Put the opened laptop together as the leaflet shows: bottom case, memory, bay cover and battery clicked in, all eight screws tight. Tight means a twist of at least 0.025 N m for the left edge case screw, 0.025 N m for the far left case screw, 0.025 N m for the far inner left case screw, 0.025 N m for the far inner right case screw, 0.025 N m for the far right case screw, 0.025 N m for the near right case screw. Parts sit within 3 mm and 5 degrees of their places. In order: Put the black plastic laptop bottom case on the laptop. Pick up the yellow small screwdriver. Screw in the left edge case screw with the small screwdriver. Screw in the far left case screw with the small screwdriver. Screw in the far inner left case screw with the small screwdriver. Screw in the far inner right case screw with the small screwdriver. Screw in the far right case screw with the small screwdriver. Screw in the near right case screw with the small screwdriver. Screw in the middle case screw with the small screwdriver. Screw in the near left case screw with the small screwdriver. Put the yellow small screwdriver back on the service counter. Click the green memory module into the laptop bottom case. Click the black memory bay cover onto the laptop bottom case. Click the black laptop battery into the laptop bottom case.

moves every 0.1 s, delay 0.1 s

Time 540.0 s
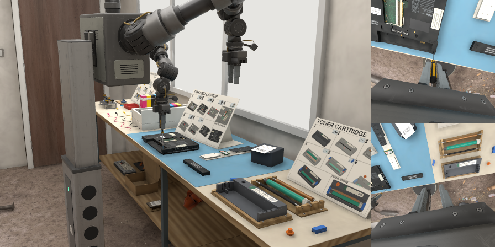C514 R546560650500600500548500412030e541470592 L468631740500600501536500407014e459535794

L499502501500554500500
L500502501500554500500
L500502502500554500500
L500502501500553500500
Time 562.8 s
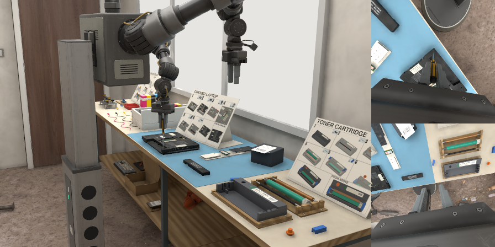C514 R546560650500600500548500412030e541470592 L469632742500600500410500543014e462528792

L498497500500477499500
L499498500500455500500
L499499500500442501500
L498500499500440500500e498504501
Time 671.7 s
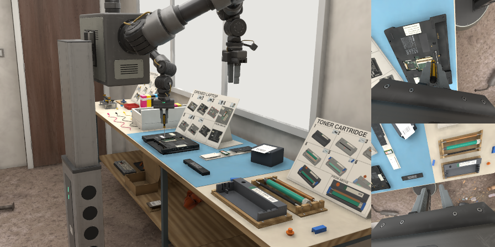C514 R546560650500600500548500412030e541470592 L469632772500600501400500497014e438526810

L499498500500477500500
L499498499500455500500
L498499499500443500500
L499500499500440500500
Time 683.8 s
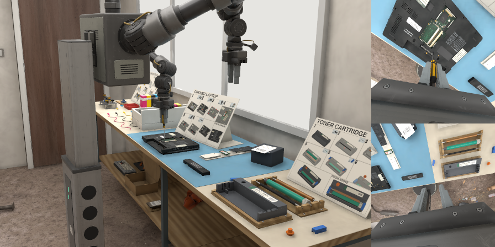C514 R546560650500600500548500412030e541470592 L468632770500600500585500447014e433532811

L501500500500439500500
L501500500500439500500e499505499
L502500500500439500500
L502500501500439500500
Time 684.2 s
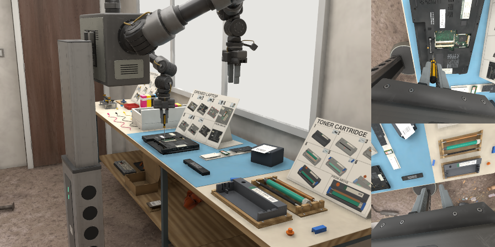C514 R546560650500600500548500412030e541470592 L469632770500600500596500529014e433535811

L501500501500439500500
L501500501500439500500e498503500
L500501501500440500500
L501501501500443500500
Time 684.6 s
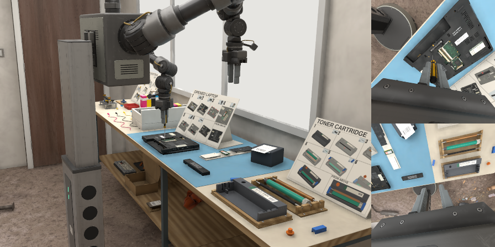C514 R546560650500600500548500412030e541470592 L469632771500600500540500592014e432537811

L500502500500463500500
L499503500500488500500
L499503499500521500500
L499503499500546500500
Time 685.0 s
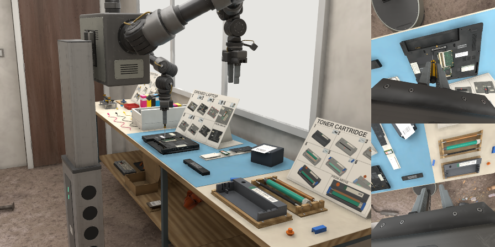C514 R546560650500600500548500412030e541470592 L469632771500600501502499600014e431539810

L499503499500559500500e504494500
L500503500499561501500
L499503499500562501500
L498503499500563500500
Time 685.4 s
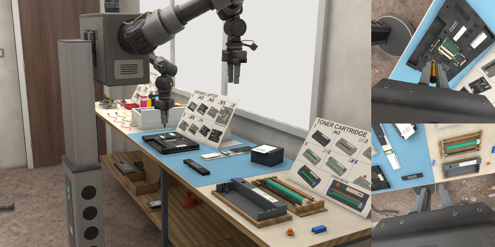C514 R546560650500600500548500412030e541470593 L469632771500600500572500569014e432536810

L498503499500562500500e504494500
L498503499500563500500
L498503499500563500500
L497503500500562500500
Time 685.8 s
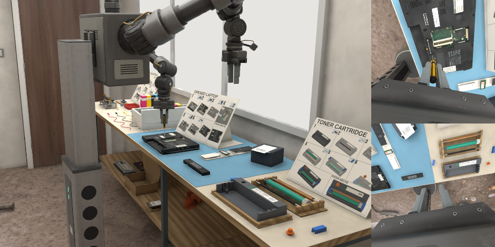C514 R546560650500600500548500412030e541470592 L469632770500600501600500490014e434534810

L499503501499562501500e503494500
L499503501499562501500
L499503500500563501500
L498503501500562500500
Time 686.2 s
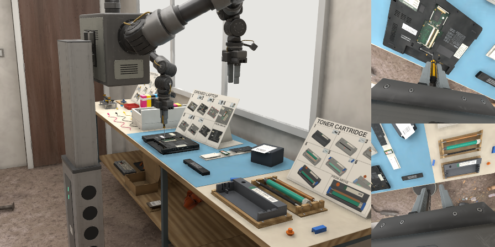C514 R546560650500600500548500412030e541470592 L468632771500600501558501418014e435531810

L498503502499562500500e502493500
L499503502499562501500
L500503501500563501500
L500503501500563501500
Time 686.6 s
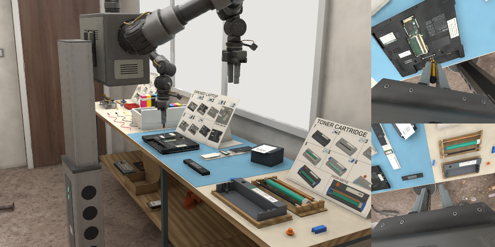C514 R546560650500600500548500412030e541470592 L468632771500600500476500403014e436529811

L499503501500562500500
L500503502499562500500e504493499
L501503501500562501500e504495500
L501503501500559501500e502501499
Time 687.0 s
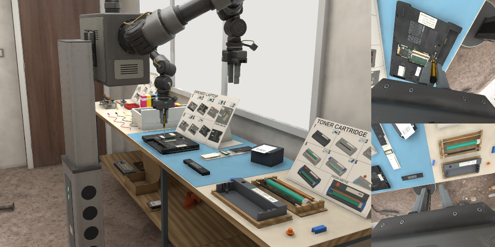C514 R546560650500600500548500412030e541470592 L468632772500600500411500454014e437526810

L500503500500538500500
L499503500500517500500
hold
hold
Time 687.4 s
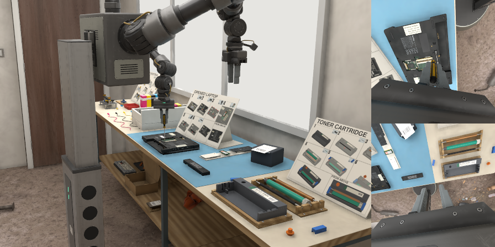C514 R546560650500600500548500412030e541470593 L469632772500600501400500496014e438526810

L499500500
L500498501499497501500
L499498501499477500500
L499498500500455500500
